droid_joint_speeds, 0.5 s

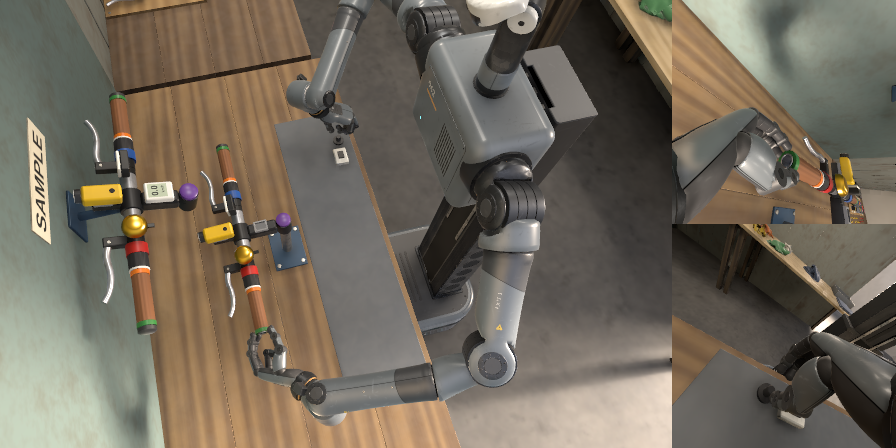R joints 9 80 -49 128 87 -88 -127, 247 -313 920, 0 0 -100, -99 12 0, 27, tips 17 25 123, 26 69 124, 6 68 124, -13 40 67. L joints 16 59 -27 78 141 -45 22, 586 268 1021, 4 -100 -1, -87 -4 50, 27, tips 17 -22 124, 25 -66 125, 6 -66 125, -14 -43 56. Torso joints 819. Base. Camera 521 539 2210, -13 -39 -91, -97 25 3

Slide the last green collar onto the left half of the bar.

[0.00, -0.10, -0.06, -0.10, -0.09, 0.02, -0.02, 0.72, 0.000, 0.000, 0.000, 0.000, 0.000, 0.000, 0.000, 0.000, 0.000, 0.000, 0.000, 0.000, 0.00, 0.00, 0.00, 0.00, 0.00, 0.00, 0.00, 0.69, -0.001, 0.026, 0.004, 0.000, -0.016, 0.003, 0.000, -0.014, 0.003, 0.000, 0.000, 0.000, 0.000, 0.000, 0.000, 0.000]
